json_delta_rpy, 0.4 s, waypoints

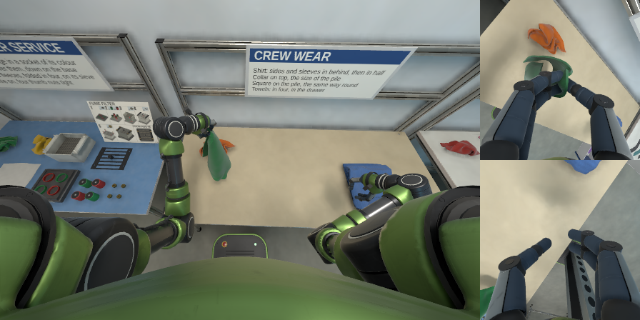R 347 -553 1088, 0 0 -100, -85 -53 0, 26, tips 0 -22 146, 12 21 147, -12 21 146. L 571 143 1266, 46 -9 -88, 48 -81 33, 0, tips 0 10 144, 12 -3 146, -12 -2 145. Base. Head 0 60. Camera 100 -1 1828, 49 0 -87, 0 -100 0

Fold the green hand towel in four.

{"right": {"position": {"x": 0.0, "y": 0.0, "z": 0.1}, "rotation": {"roll": -0.1, "pitch": 0.0, "yaw": 0.0}, "thumb": {"thumb_x": 0.0, "thumb_y": -0.4, "thumb_z": 0.0}, "index": {"index_x": 0.0, "index_y": 0.4, "index_z": -0.1}, "middle": {"middle_x": 0.0, "middle_y": 0.5, "middle_z": -0.1}}, "left": {"position": {"x": -0.2, "y": 0.1, "z": 0.2}, "thumb": {"thumb_x": 0.0, "thumb_y": -31.1, "thumb_z": -20.6}, "index": {"index_x": 0.0, "index_y": 24.2, "index_z": -15.0}, "middle": {"middle_x": 0.0, "middle_y": 23.7, "middle_z": -14.7}}, "base": {"forward": 0.1, "left": -0.2, "turn_left": 0.0}}
